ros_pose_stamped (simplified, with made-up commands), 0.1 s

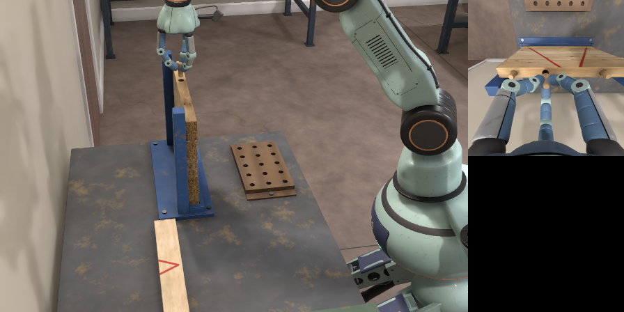R 523 -149 293, 0 1 -100, 35 94 1, 7, tips 0 -11 146, 10 6 146, -10 6 146. Base. Camera 422 1109 876, -2 -83 -56, -100 2 1
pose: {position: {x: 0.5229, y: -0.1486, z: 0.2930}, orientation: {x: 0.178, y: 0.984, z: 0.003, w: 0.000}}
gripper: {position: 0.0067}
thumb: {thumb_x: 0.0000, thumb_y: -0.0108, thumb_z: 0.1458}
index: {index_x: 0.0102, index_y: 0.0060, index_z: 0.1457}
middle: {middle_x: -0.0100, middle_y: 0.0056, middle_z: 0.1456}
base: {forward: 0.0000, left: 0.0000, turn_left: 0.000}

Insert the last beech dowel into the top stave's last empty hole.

pose: {position: {x: 0.5232, y: -0.1494, z: 0.2838}, orientation: {x: 0.178, y: 0.984, z: 0.006, w: 0.000}}
gripper: {position: 0.0000}
thumb: {thumb_x: 0.0000, thumb_y: -0.0043, thumb_z: 0.1423}
index: {index_x: 0.0011, index_y: 0.0009, index_z: 0.1407}
middle: {middle_x: -0.0019, middle_y: 0.0016, middle_z: 0.1415}
base: {forward: -0.0001, left: 0.0000, turn_left: 0.000}
